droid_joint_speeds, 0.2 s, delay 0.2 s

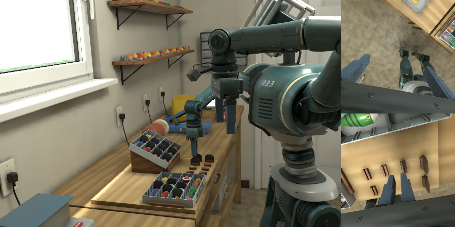R joints 93 85 -115 128 -103 72 -114, 308 -345 85, 0 1 -100, -36 -93 -1, 12. L joints -6 127 31 122 -47 87 -136, 313 274 376, 0 0 -100, 0 -100 0, 110. Torso joints 497. Base. Camera 517 1134 603, -7 -97 -22, -100 8 -5

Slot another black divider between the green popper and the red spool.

[0.00, 0.00, 0.00, 0.00, 0.00, 0.00, 0.00, 0.89, 0.00, 0.00, 0.00, 0.00, 0.00, 0.00, 0.00, 0.00, 0.000, 0.000, 0.000, 0.00]
